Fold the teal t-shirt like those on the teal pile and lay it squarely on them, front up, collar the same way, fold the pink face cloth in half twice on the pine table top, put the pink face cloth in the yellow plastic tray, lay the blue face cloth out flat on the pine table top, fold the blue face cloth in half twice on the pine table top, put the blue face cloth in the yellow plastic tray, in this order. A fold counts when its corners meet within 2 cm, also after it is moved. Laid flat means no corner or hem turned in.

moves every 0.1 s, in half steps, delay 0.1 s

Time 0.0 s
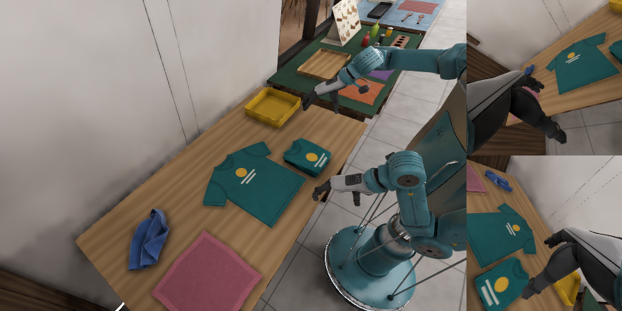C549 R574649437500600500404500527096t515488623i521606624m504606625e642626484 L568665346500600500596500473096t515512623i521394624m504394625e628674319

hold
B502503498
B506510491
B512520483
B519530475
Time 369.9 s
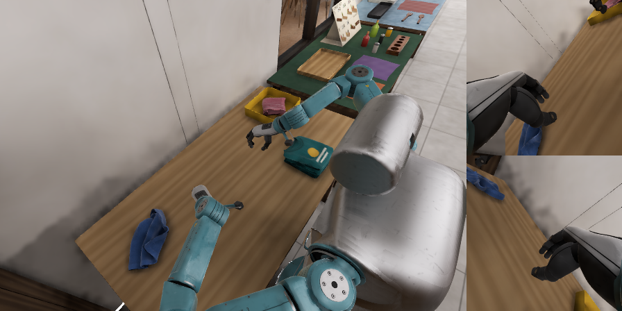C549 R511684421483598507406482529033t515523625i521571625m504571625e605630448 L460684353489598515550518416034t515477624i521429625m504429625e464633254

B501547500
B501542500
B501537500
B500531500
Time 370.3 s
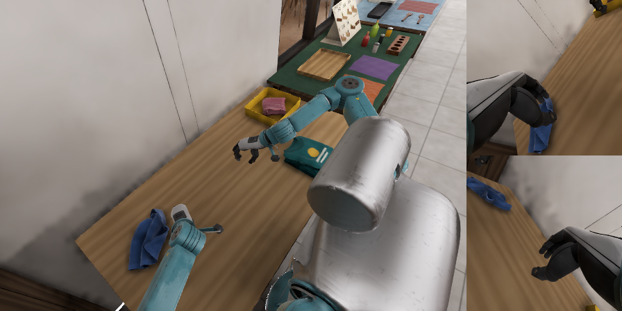C549 R498684404483598507406482529033t515523625i521571625m504571625e592630432 L447684337489598515550518416034t515477624i521429625m504429625e451633237

B500524500
B500518500
B500512500
L501500502 B500506500
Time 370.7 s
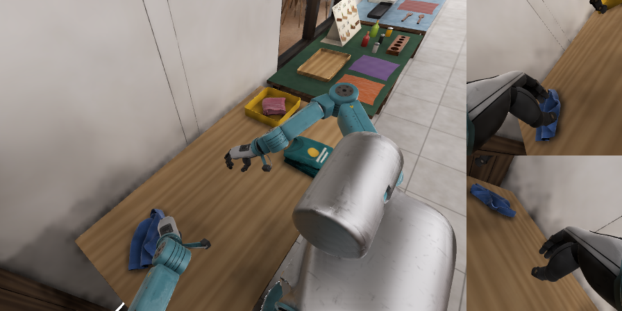C549 R491684395483598507406482529033t515523625i521571625m504571625e585630423 L440684328489598515550519416034t515477624i521429625m504429625e444633228

hold
hold
hold
hold
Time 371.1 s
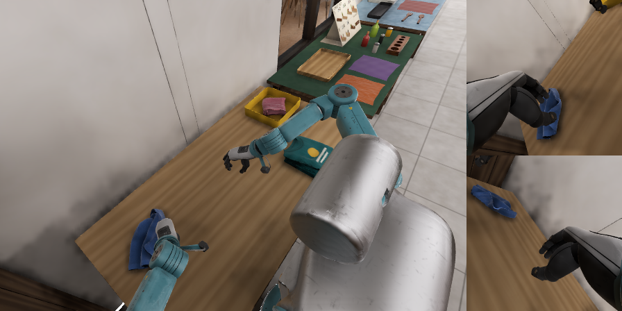C549 R490684395483598507406482529033t515523625i521571625m504571625e584630422 L439684327489598515550518416034t515477624i521429625m504429625e443633227

R475510487498500501500 L485512514500510500500
R451520472497500502500 L471524528499520498500
R437524468494500502500 L463532534499524498500
R440524468494500502500 L463530534499524498500
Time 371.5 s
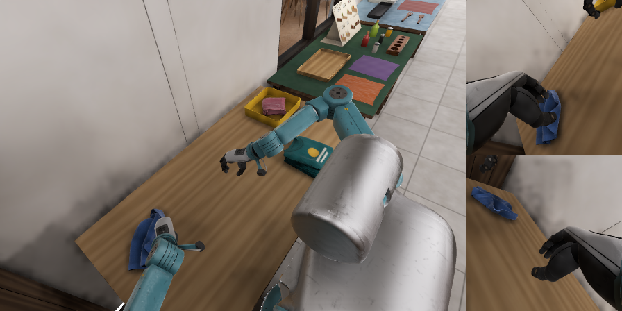C549 R485686392483598506406482529033t515523625i521571625m504571625e578631421 L436686330491598515544518412034t515477624i521429625m504429625e443633229

R443522468495502504500e436514486 L464528532499526498500
R442522467494502505500e439514484 L464528532500526500500
R440524468494500505500e443516481 L463528534500524500500
R440522468495500504500 L464528532500524500500
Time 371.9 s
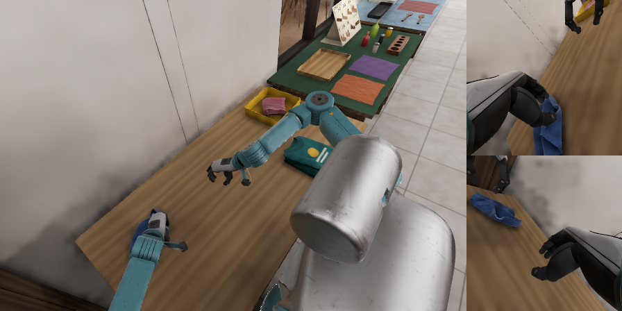C549 R472691384481598501407481531033t515523625i521571625m504571625e563634418 L428692337495599516527517405034t515477624i521429625m504429625e441634235

R441524470495500504500 L464528532500524500500
R440522468495500504500 L463528534500524500500
R442524467495500504500 L463528534501524502500
R443524468495500504500 L464528532501524502500
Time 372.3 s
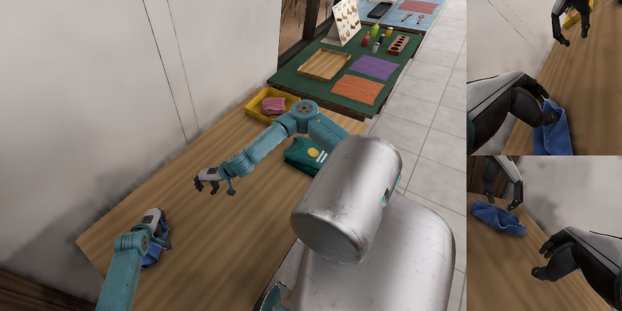C549 R459696377479598497407481531033t515523625i521571625m504571625e551639413 L421698344498599516510516402034t515477624i521429625m504429625e439638245

R441522470495500504500e450520465 L464528532500524500500
R444520470495502504500e455516464 L467526533502524499500
R465514481e473512478 L480518520503516500500
R490504493e492506493
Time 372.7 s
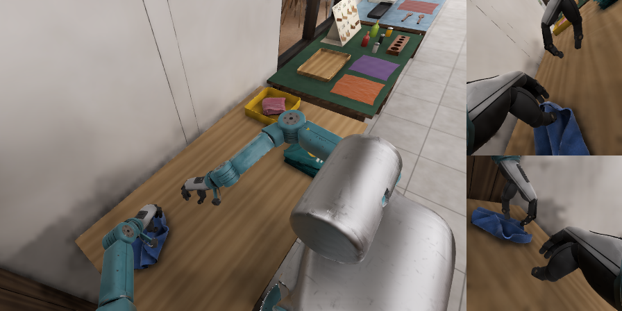C549 R446701371477597494408480532033t515523625i521571625m504571625e540643405 L413704351502599517493517402034t515477624i521429625m504429625e440648258

Re501500502
hold
B500500501
B502500510
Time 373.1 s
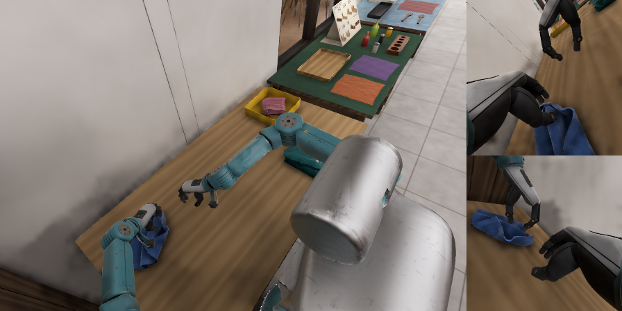C549 R445701370476597494408480533033t515523625i521571625m504571625e539644404 L413705352502598518490518402034t515477624i521429625m504429625e440650259

R500500500 B506500526
B511501543
B514501555
L497502499 B515501561
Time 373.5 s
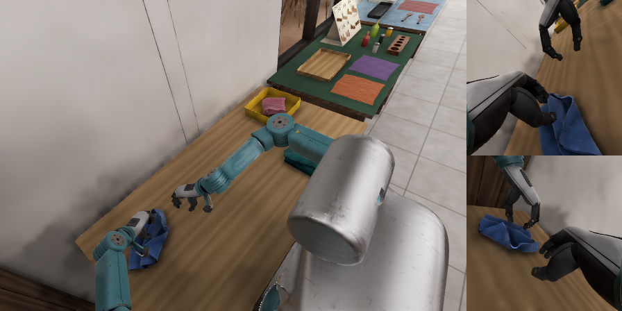C549 R437701362477597492406479526033t515523625i521571625m504571625e528644403 L406705342500598518498518402034t515477624i521429625m504429625e440650251

B514501560
B512501553
B509501540
B505501522
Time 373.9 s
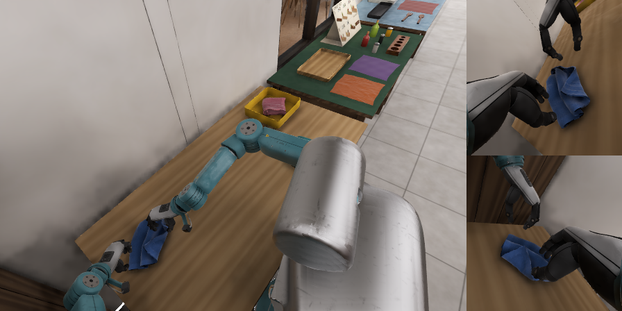C549 R420701340479597488402480508033t515523625i521571625m504571625e503644398 L393705315497598518515518403034t515477624i521429625m504429625e444650232

hold
hold
hold
hold
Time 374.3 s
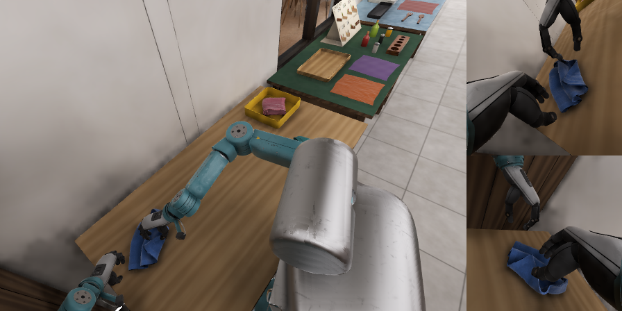C549 R417701335479597487402480505033t515523625i521571625m504571625e497644396 L391705309497598517519518403034t515477624i521429625m504429625e445650228

hold
hold
R474508495503500484500
R449516489506502470500
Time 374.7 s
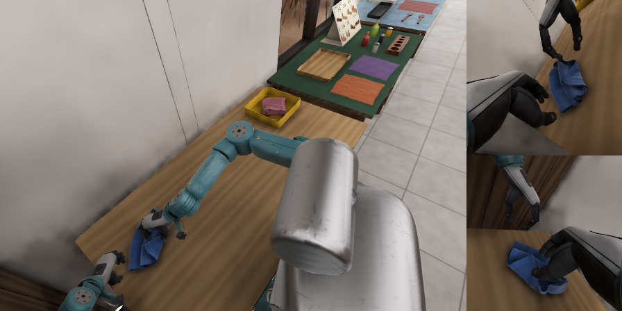C549 R417701335479597487402479505033t515523625i521571625m504571625e498644396 L391705309497598517519518403034t515477624i521429625m504429625e445650228

R440518484506502466500
R448518488507500467500
R455516489505500474500
R463520493505500479500
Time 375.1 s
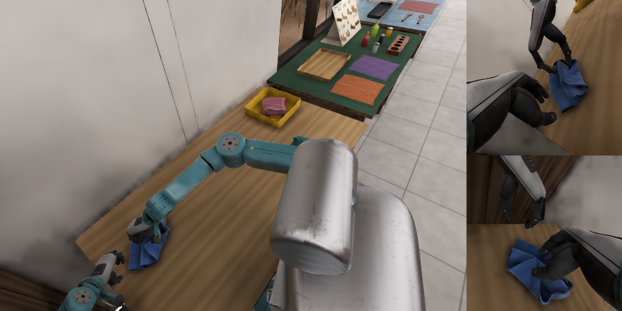C549 R407705333502600492400503505033t515523625i521571625m504571625e489643378 L391705309497598517519518403034t515477624i521429625m504429625e445650228

R473524495503500484500
R484524497503502490500
R493524503
R497524503
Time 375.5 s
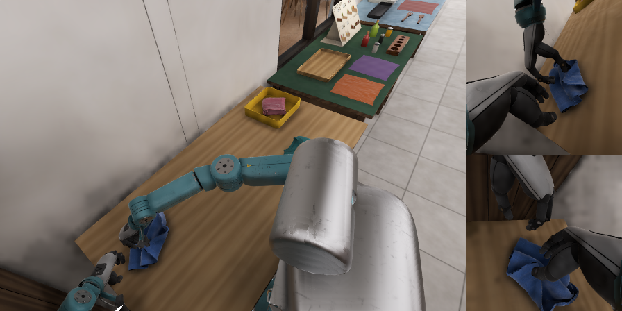C549 R402710331515599493401516505033t515523625i521571625m504571625e486648360 L391705309497598517519518403034t515477624i521429625m504429625e445650228

R497524503
R498526501500500500500
R498528501
R500526500
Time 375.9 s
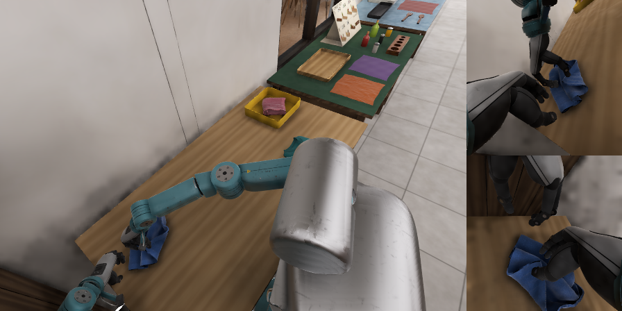C549 R401715332515599494401516506033t515523625i521571625m504571625e486651356 L391705309497598517519518403034t515477624i521429625m504429625e445650228

R500516500
hold
hold
hold
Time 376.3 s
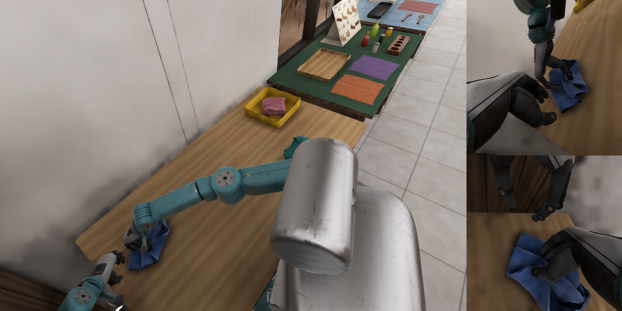C549 R401719332515599494401516506033t515523625i521571625m504571625e486653354 L391705309497598517519518403034t515477624i521429625m504429625e445650228

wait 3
R502500499501500502500t500507499i500496500m500495500
R504500499
R504500500499500503500t500506500i500495500m500495500
R504498500500500504500t500504500i500495500m500495500
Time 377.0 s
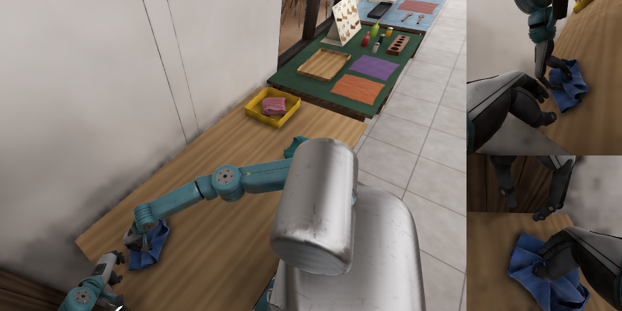C549 R402719332514599494401515506025t515528624i521568625m504568625e486653356 L391705309497598517519518403034t515477624i521429625m504429625e445650228

R504498500t500503500i500495500m500495500e504506526
R504498500501500502500t500504500i500495500m500495500e505510518
R506500498499500503500t500504500i500495500m500495500
R506500498500500504500t500504500i500495500m500495500
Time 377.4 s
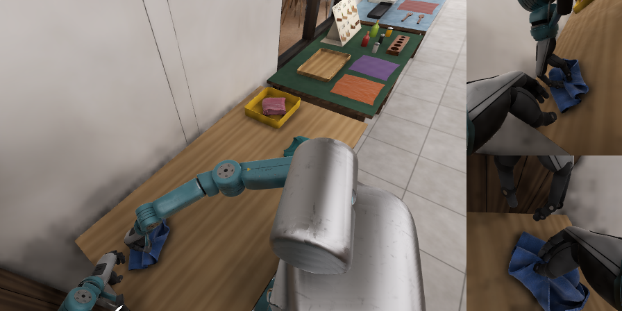C549 R403718332512599494401512506015t515532624i521562625m504562625e487654362 L391705309497598517519518403034t515477624i521429625m504429625e445650228

R506500498t500504500i500495500m500495500
R504498500501500502500t500504500i500495500m500495500
R504500500501500504500t500505500i500495500m500495500
R504500500500500504500t500506500i500494500m500494500
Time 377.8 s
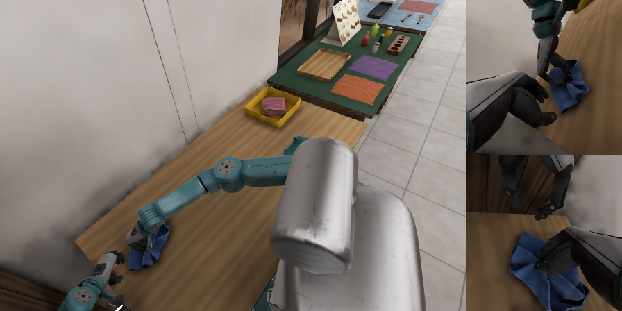C549 R404718332510599494401510506006t516536625i521557626m504556626e487654365 L391705309497598517519518403034t515477624i521429625m504429625e445650228

R504500500t500507499i500493499m500494499e506508515
R504498499499500503500t500503499i499492498m500493499e504512511
R504500499t500511497m500496498
Rt502522493i498487495m501493496
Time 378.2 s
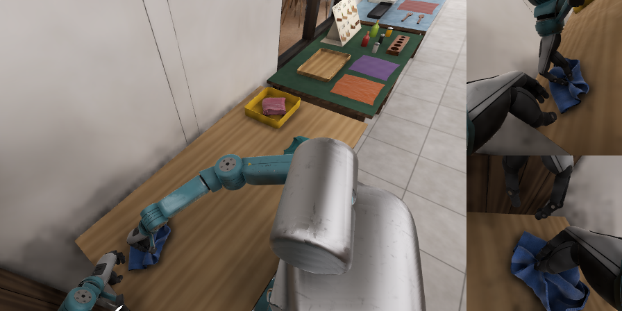C549 R404718331507600494400507506004t515535626i522554626m504553627e488655368 L391705309497598517519518403034t515477624i521429625m504429625e445650228

Rt503533487i498481492m501490494
Rt504535484i498479490m501488493
hold
R500496500501500502500t504535484i498478489
R505482502500502506500
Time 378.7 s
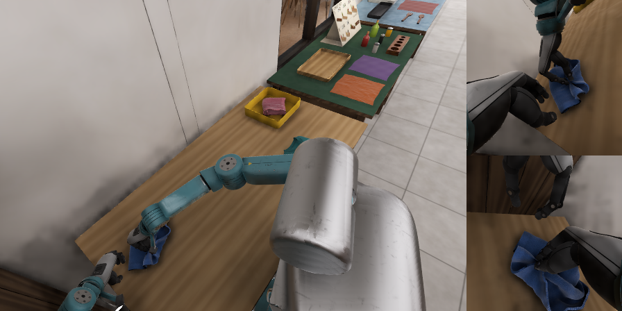C549 R405718331507600494400507506002t515536626i521553626m504553627e488656369 L391705309497598517519518403034t515477624i521429625m504429625e445650228

R512468504500504511500i498478490
R517460504499506513500
R517460504497506514500
R517462504497504514500
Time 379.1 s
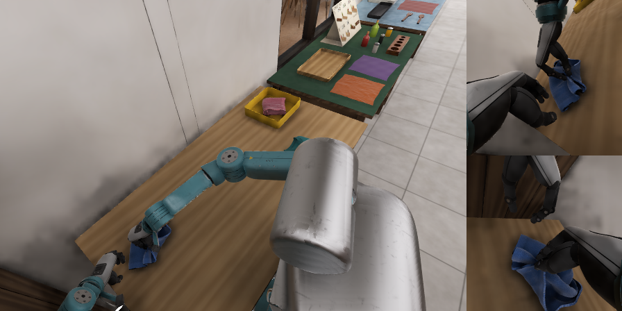C549 R406712332499600494400500508002t515536626i520553626m504553627e490653376 L391705309497598517519518403034t515477624i521429625m504429625e445650228

R515464505499504513500
R510476503
R503492501499502503500
hold
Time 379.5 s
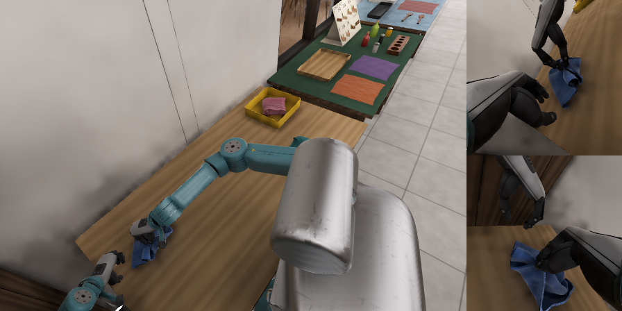C549 R409705333490599493401491511002t514537626i520553626m504554627e492651383 L391705309497598517519518403034t515477624i521429625m504429625e445650228

hold
hold
hold
hold
R499512498500498496500
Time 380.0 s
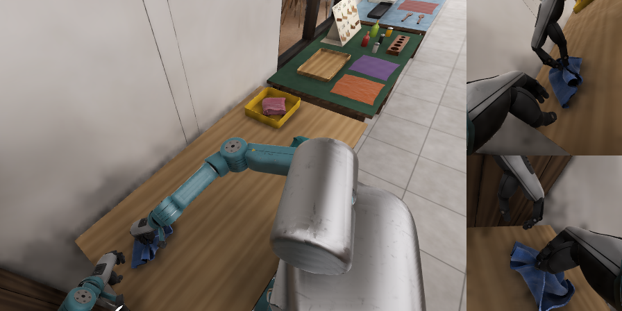C549 R409705333490599492401491512002t514537626i520553626m504554627e492651384 L391705309497598517519518403034t515477624i521429625m504429625e445650228

R497524497502498493500
R496532495501498491500
R497532497501498491500
R497530497502498493500e495506482
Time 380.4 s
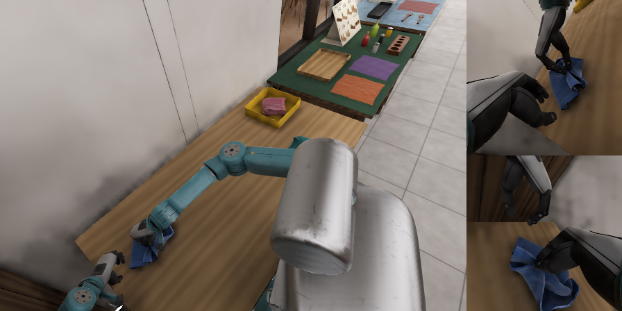C549 R409710332495600493401496510002t514536626i520553626m504553627e491653381 L391705309497598517519518403034t515477624i521429625m504429625e445650228

R497528497500498494500e495504482
R497518499
hold
hold
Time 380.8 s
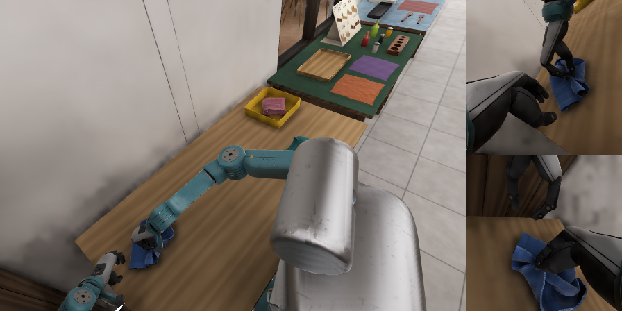C549 R408715332499600493400500509002t514536626i520553626m504553627e490654377 L391705309497598517519518403034t515477624i521429625m504429625e445650228

hold
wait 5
R498498501t504531486i499482491m500490494
R496498501t502515494i500495497m500500497
R496498500t501495498i500511500m500511499
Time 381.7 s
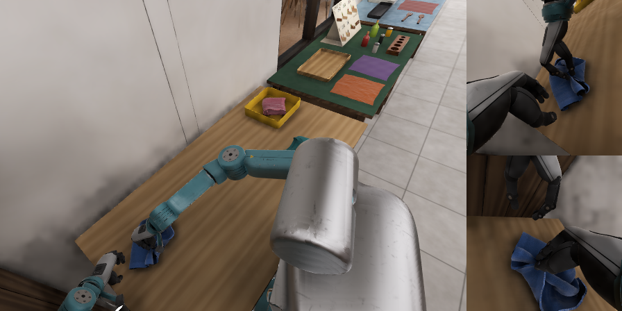C549 R408715332499600493400500509002t515537626i522553626m503554626e490654378 L391705309497598517519518403034t515477624i521429625m504429625e445650228

R496498500t499488499i499515500m501514500
R496498500t500485500i499515499m501514500
R496498501t500490500i500509499m500507500
R496498501502500499500t500497500i500503499
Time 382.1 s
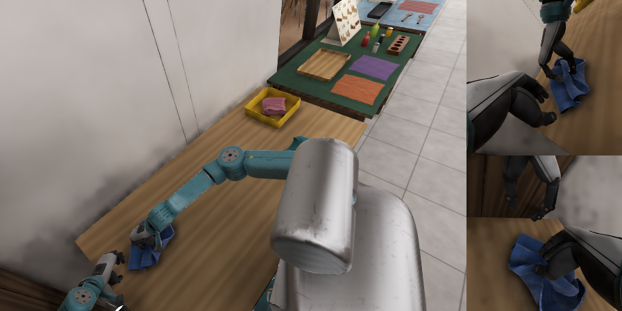C549 R407714332499600493400500509028t515526624i521568626m504569626e490654377 L391705309497598517519518403034t515477624i521429625m504429625e445650228

R496498500m500499500
R496498500i500499500
R496498500
hold
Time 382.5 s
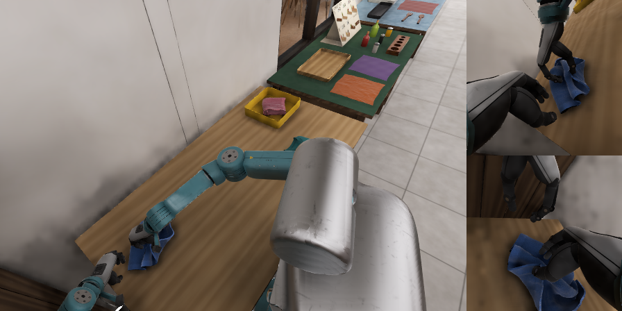C549 R406714332499600493400500509030t515525624i521569625m504569625e490654376 L391705309497598517519518403034t515477624i521429625m504429625e445650228

hold
hold
R504498500501500513500t500505500i500496500m500495500
R508496499502502523500
R510494498502502527500i500496500m500495500
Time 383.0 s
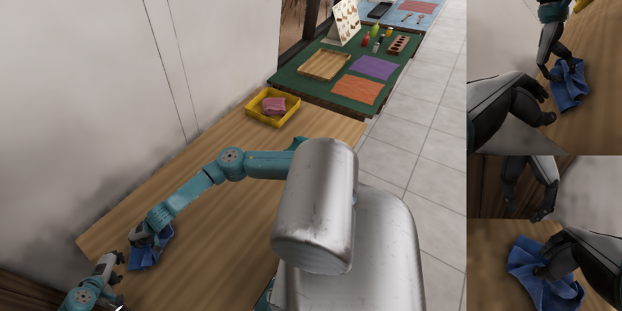C549 R406714332496600494401497509027t515526624i521568625m504568626e490654377 L391705309497598517519518403034t515477624i521429625m504429625e445650228

R509494496502500527500t500504500i500496500m500495500
R507498497502500516500t500504500i500496500m500495500
R506500498t500504500i500496500m500494500
R504500499500500500500t500504500i500496500m500494500
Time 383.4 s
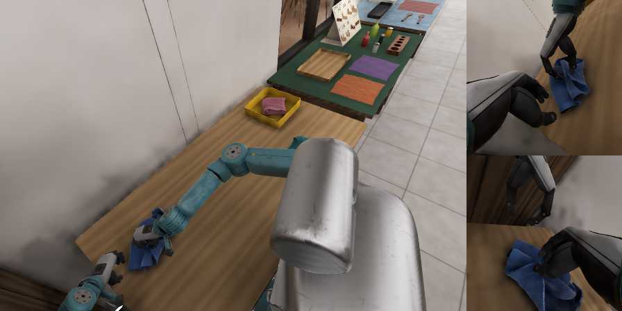C549 R407713332479598495403479510016t515531624i521563625m504561626e493656383 L391705309497598517519518403034t515477624i521429625m504429625e445650228

R506502500t500504500i500496500m500494500
R506502500t500504500i500496500m500494499
Rt500504500i500496500m500494499
R504500499t500504500i500496500m500495500
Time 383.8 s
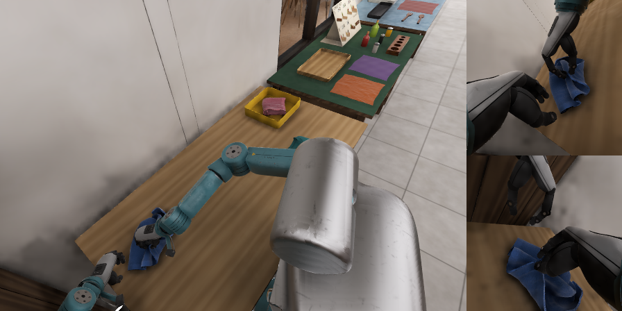C549 R408713332479598495403479510005t516536624i521558625m504554626e493657383 L391705309497598517519518403034t515477624i521429625m504429625e445650228

R506500498t500505500i500495500m500496500
Rt500505500i500495500m500496500
Rt500507500i500494500
Rt500506499i500494499
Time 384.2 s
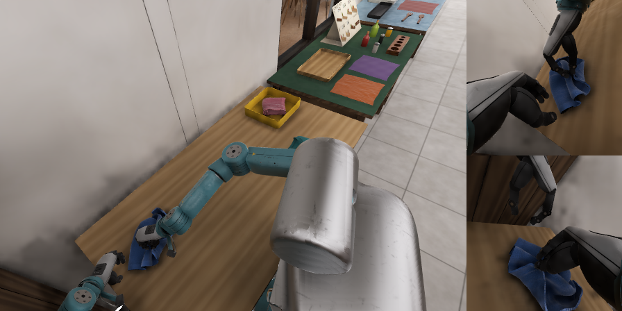C549 R409713331479598495403479510000t515538625i521554626m504550626e493657384 L391705309497598517519518403034t515477624i521429625m504429625e445650228

Ri500497499
Rt501517494i499490496m500493496
R501498502t503527489i498484493m501489494
R508482503499502503500t504533484i497480490m501487493
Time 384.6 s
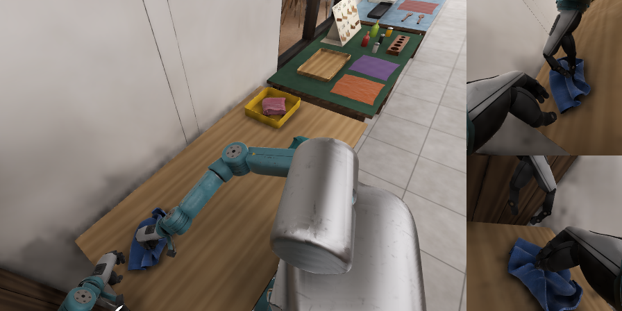C549 R409713331479598495403479510000t515539626i522551626m504550627e493657384 L391705309497598517519518403034t515477624i521429625m504429625e445650228

R517464504497504503500i496484492e504480522
R519456506497504503500i495487493
R519456506497504503500t504529486i497485492
R519458506497504503500
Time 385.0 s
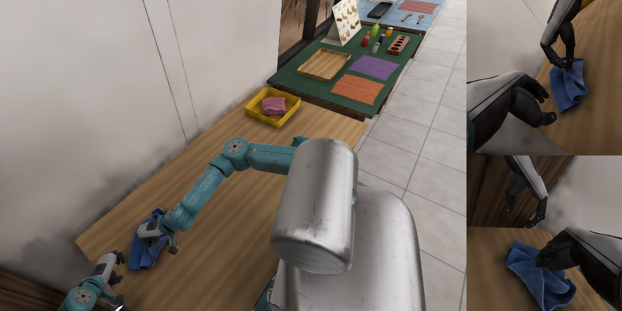C549 R412707332477597494403477512000t515542625i522548625m506549626e494654387 L391705309497598517519518403034t515477624i521429625m504429625e445650228

R519460506499504503500
R511474502
hold
R500500500
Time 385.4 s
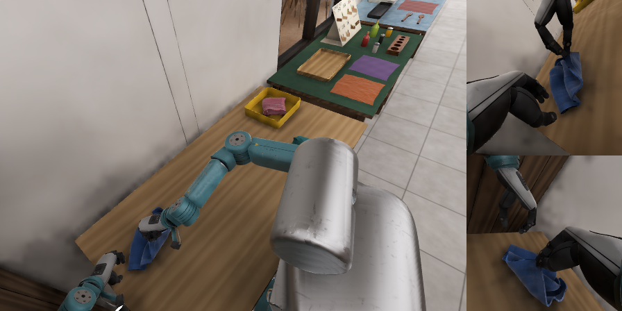C549 R415699333474596493404476515000t514542625i521548625m506549626e496651391 L391705309497598517519518403034t515477624i521429625m504429625e445650228

hold
hold
hold
hold
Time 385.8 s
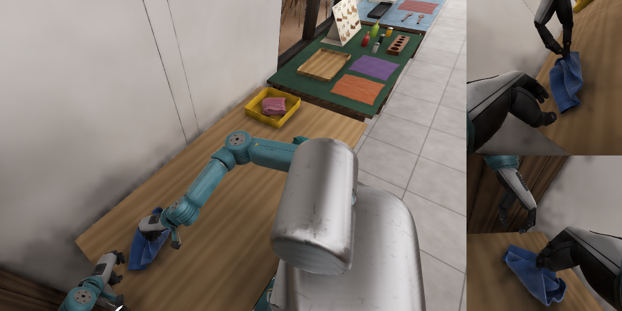C549 R415699333475597494404476515000t514542625i521548625m506549626e496651391 L391705309497598517519518403034t515477624i521429625m504429625e445650228

R503478503499500503500
R508454505498500505500e507476519
R512444508497500508500e509470522
R512446508498498507500
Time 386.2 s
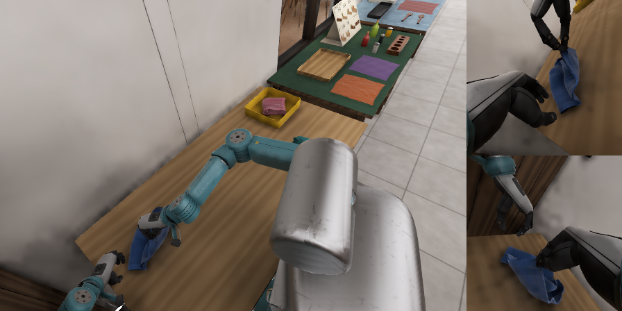C549 R416694334473596493405474515000t514542625i521548625m506549626e496648393 L391705309497598517519518403034t515477624i521429625m504429625e445650228

R510446509498498507500
R510444509498500505500
R512444508498498505500
R512444508498498507500
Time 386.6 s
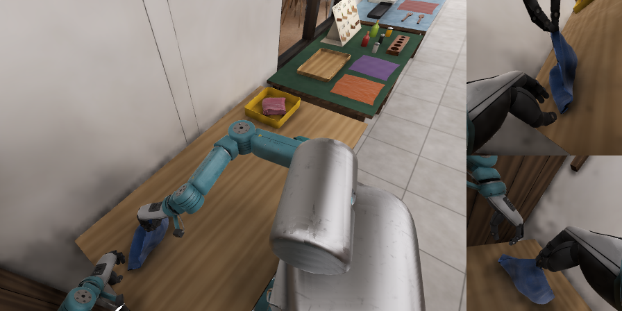C549 R418682335468594491406469515000t514542625i521548625m506549626e498643397 L391705309497598517519518403034t515477624i521429625m504429625e445650228

R512444510498498507500e513472518
R514444510498498505500e516470520
R514442510496498506500e515472518
R515444511497498508500e515476516
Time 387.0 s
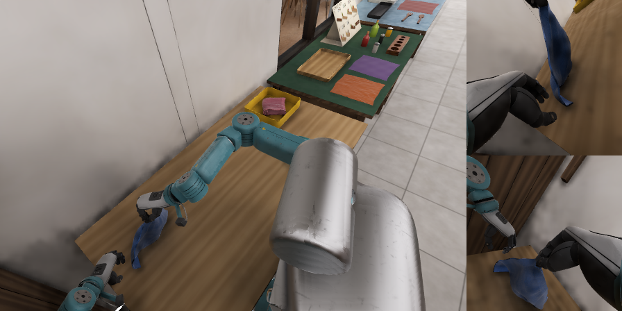C549 R421670337464592489407465514000t514542625i521548625m506549626e501638401 L391705309497598517519518403034t515477624i521429625m504429625e445650228

R515444511498498507500e518474519
R515442511498498505500
R515442511498498505500
R515442511498496505500
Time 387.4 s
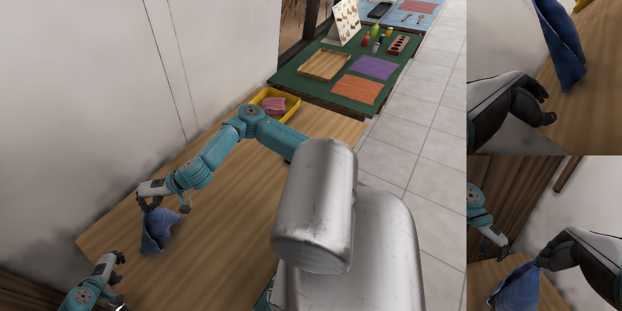C549 R424657340459590486409461514000t514542625i521548625m506549626e505632405 L391705309497598517519518403034t515477624i521429625m504429625e445650228

R516442513498496507500
R518440513497498508500
R518440514496498506500
R518440514498496505500e523474515
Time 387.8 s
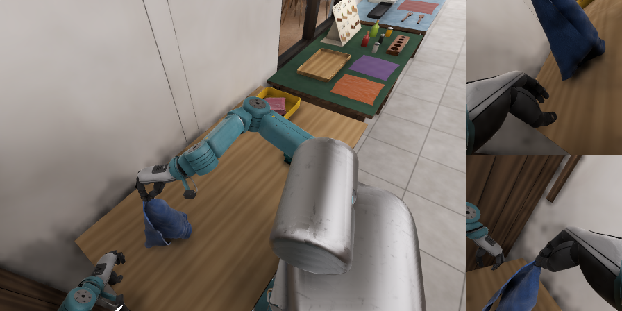C549 R428645342455588484411457512000t514542625i521548625m506549626e509628409 L391705309497598517519518403034t515477624i521429625m504429625e445650228

R520440514498496507500e525474516
R520440514498496507500e524472512
R521440516498496507500
R518444514498498505500
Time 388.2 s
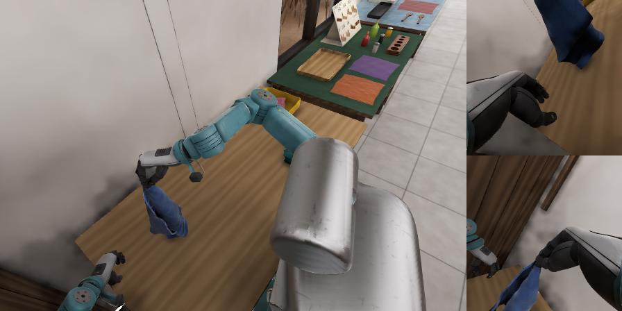C549 R432632345451585481413453511000t514542625i521548625m506549626e514623412 L391705309497598517519518403034t515477624i521429625m504429625e445650228

R512464508497498503500
R503486503
hold
hold
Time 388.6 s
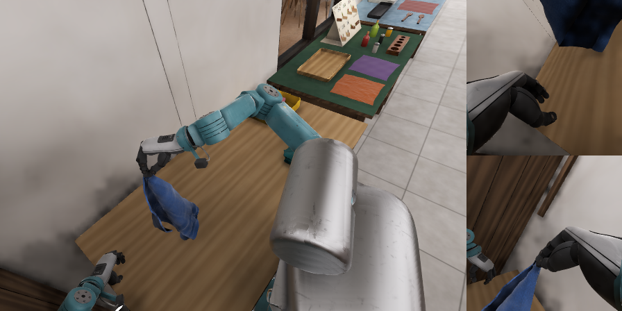C549 R434624347450584479414451510000t514542625i521548625m506549626e517620413 L391705309497598517519518403034t515477624i521429625m504429625e445650228

hold
hold
hold
B499500499
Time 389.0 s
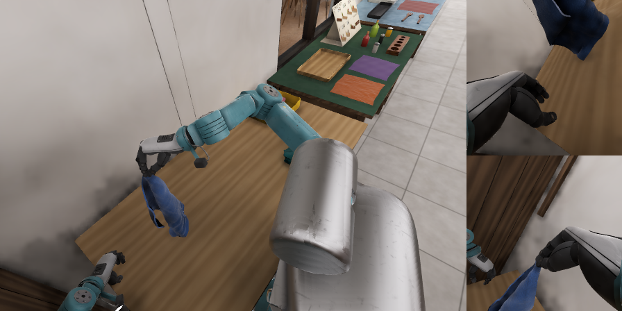C549 R434624347450584479414451510000t514542625i521548625m506549626e517620413 L391705309497598517519518403034t515477624i521429625m504429625e445650228

B495497491
R502500499 B488492475
B479487458
B472483446
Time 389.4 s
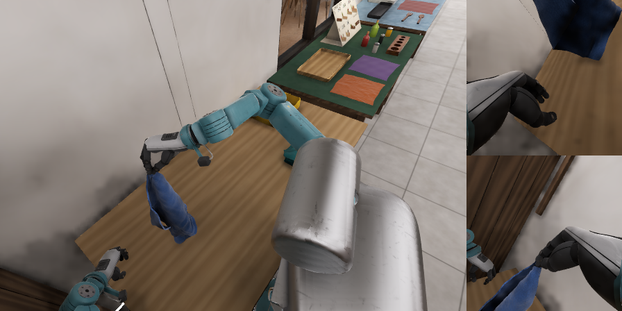C549 R438624351449584481414451513000t514542625i521548625m506549626e524620415 L394706315498598518516518403034t515477624i521429625m504429625e445650232

B469481441
B470482442
B474484450
B482489464
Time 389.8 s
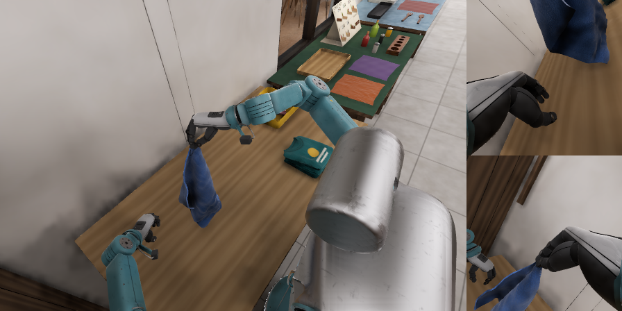C549 R466624374446584490418450528000t514542625i521548625m506549626e561620421 L417705346500598518499518402034t515477624i521429625m504429625e452650255

B491495483
hold
hold
hold
